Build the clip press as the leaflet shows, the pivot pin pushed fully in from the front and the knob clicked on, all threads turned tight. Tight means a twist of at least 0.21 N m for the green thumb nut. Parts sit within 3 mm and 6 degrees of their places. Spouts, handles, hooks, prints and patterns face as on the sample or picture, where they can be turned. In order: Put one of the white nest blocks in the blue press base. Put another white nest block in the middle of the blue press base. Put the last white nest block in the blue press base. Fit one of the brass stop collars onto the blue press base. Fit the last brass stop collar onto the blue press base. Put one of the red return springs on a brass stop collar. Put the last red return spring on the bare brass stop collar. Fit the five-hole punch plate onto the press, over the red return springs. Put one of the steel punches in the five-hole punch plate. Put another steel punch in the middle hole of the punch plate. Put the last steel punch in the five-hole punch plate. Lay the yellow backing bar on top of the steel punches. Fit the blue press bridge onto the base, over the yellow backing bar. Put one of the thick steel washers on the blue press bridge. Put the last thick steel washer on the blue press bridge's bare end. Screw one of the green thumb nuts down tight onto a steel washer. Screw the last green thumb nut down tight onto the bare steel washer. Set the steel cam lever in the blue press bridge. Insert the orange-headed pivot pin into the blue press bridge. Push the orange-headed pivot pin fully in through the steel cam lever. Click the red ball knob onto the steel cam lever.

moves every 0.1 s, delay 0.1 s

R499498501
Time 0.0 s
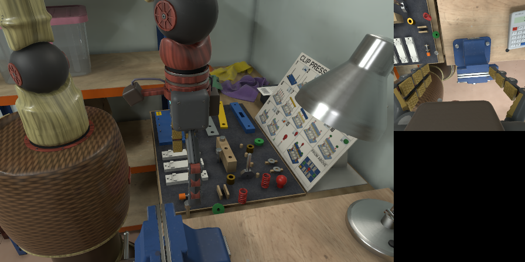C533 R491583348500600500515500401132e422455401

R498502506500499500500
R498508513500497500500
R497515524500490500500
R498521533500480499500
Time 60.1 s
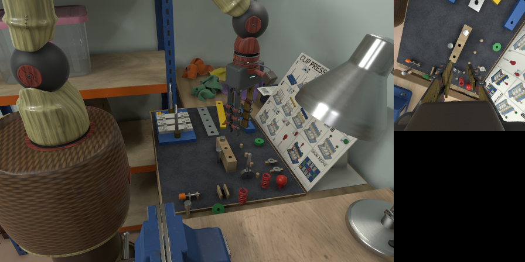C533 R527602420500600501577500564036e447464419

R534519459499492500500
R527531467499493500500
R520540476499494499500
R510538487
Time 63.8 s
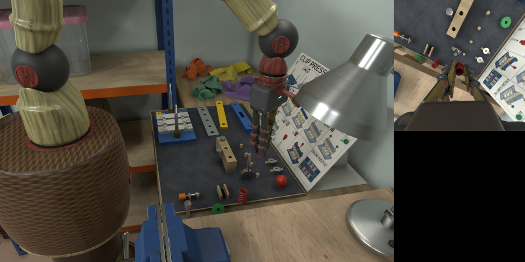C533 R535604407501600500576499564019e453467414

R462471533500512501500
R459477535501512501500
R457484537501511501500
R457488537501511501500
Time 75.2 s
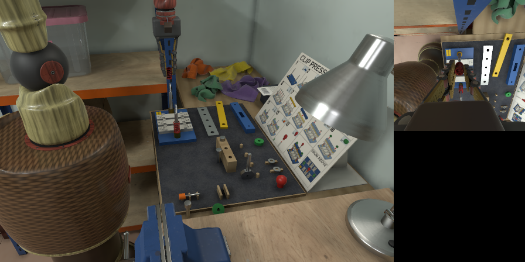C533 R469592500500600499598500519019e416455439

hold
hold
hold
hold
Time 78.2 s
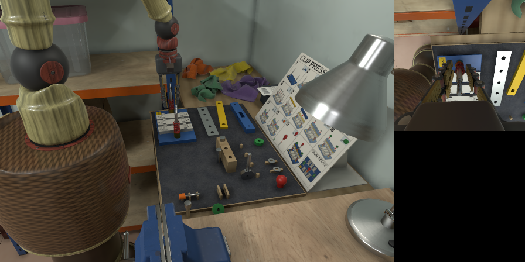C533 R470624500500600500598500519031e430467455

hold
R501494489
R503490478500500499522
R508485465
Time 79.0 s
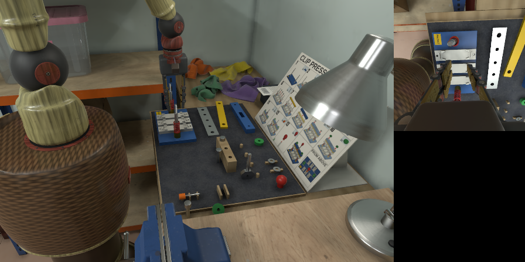C533 R477618483500600501598499519042e429463444

R547517505499500500500
R549519509
R547518508
R537514506
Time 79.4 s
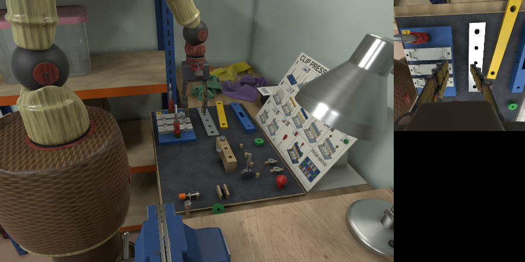C533 R498626486499600500598501519053e446472451

R525509503
R512504502
hold
hold
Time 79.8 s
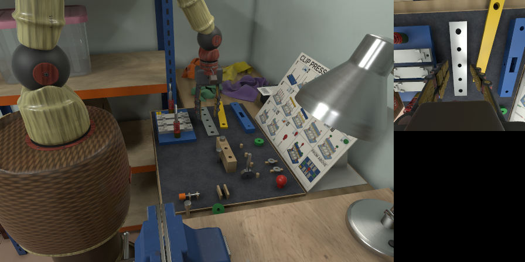C533 R505629487500600500598500519053e451476452

hold
R500506499
R500512499500500500476
R499514499
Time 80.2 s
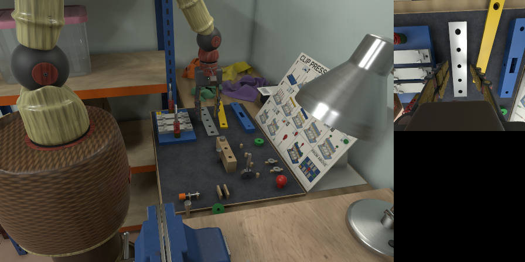C533 R505631487500600500598500519053e452476453

R500510499
R499505498
hold
hold
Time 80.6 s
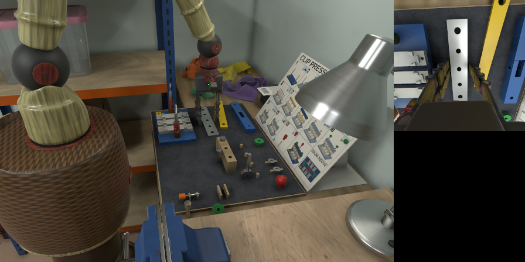C533 R505635487500600500598500519047e454479454

hold
hold
hold
R499488499
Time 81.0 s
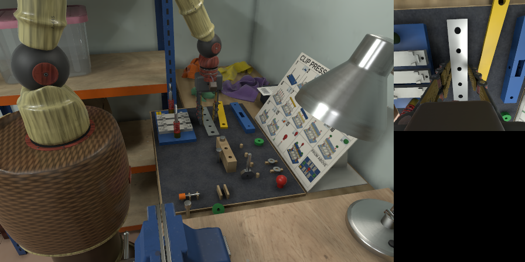C533 R505635487500600500598500519040e454479454

R498477499
R495462498
R489453496
R483448495
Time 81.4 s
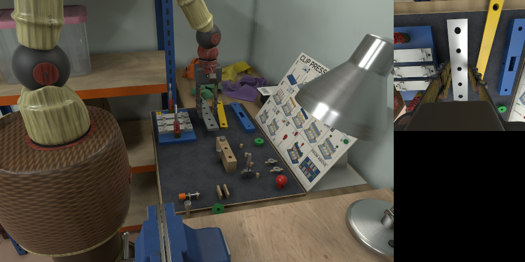C533 R504625487501600500598499519039e450474452

R476450493
R468456491
R463460489
R459464488
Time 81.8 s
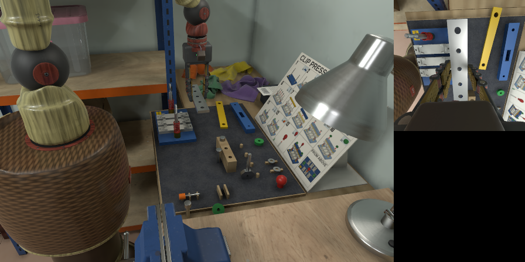C533 R494607484501600500598499519039e434463443

R458467488
R461473489
R467481490
R478494493
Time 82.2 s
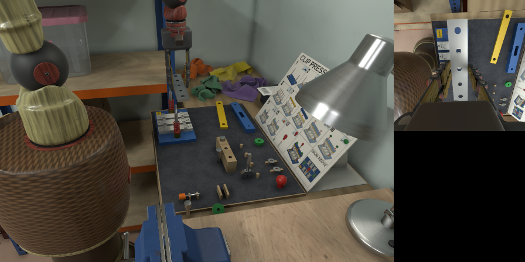C533 R476594479501600500598499519039e414454431

R489504496
R496505499
hold
hold
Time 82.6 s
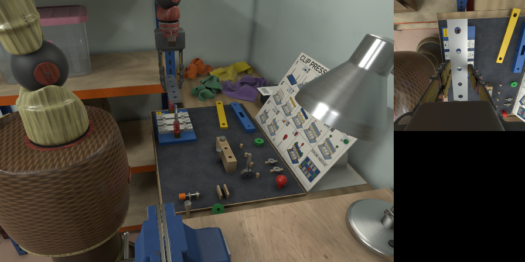C533 R474596479500600500598500519039e413455431

R498497498
hold
hold
R500505500
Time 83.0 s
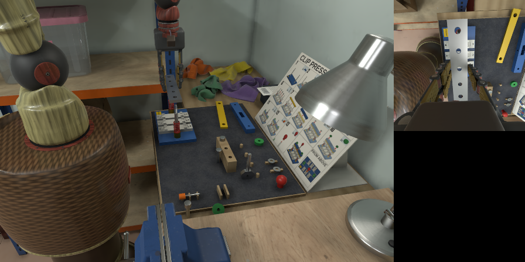C533 R473596479500600500598500519039e413454430

R500511500
R500518499
R500520499
R499520498
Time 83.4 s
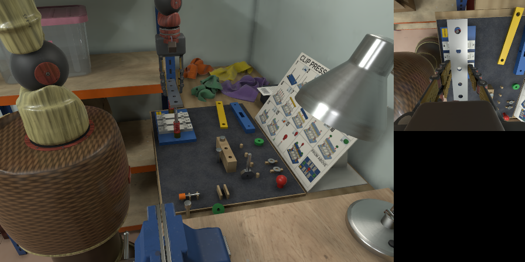C533 R474601479500600500598500519039e416456433

R499514499
R498507499
R498501499
hold
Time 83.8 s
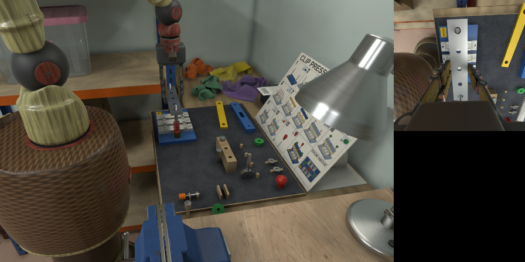C533 R474607479500600500598500519039e420458436

hold
R500499499
R500501499
R499502499
R499501499
